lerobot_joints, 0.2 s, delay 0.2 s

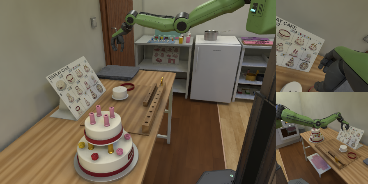R joints 53 25 45 -67 24, 681 -469 347, 1 -1 -100, 76 -65 1, 34, tips 15 22 124, 24 72 125, 7 71 125, -10 40 66. Torso joints 928. Base. Camera 670 830 676, -7 -90 -44, -100 9 -3
{"j1.pos": 53.2, "j2.pos": 25.5, "j3.pos": 45.2, "j4.pos": -66.5, "j5.pos": 24.2, "grip.pos": 35, "thumb_x.pos": 15.3, "thumb_y.pos": 22.4, "thumb_z.pos": 124.4, "index_x.pos": 24.2, "index_y.pos": 71.8, "index_z.pos": 125.2, "middle_x.pos": 6.6, "middle_y.pos": 71.0, "middle_z.pos": 124.9, "ring_x.pos": -9.9, "ring_y.pos": 40.3, "ring_z.pos": 65.8, "t1.pos": 928.1, "forward.pos": 0.0, "left.pos": 0.0, "turn_left.pos": 0.0}

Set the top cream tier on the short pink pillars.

{"j1.pos": 51.8, "j2.pos": 25.7, "j3.pos": 48.2, "j4.pos": -68.1, "j5.pos": 24.8, "grip.pos": 36, "thumb_x.pos": 15.6, "thumb_y.pos": 22.5, "thumb_z.pos": 123.6, "index_x.pos": 24.1, "index_y.pos": 72.3, "index_z.pos": 125.0, "middle_x.pos": 6.6, "middle_y.pos": 71.1, "middle_z.pos": 124.9, "ring_x.pos": -10.0, "ring_y.pos": 40.6, "ring_z.pos": 65.1, "t1.pos": 928.1, "forward.pos": -4.3, "left.pos": 0.0, "turn_left.pos": -0.6}
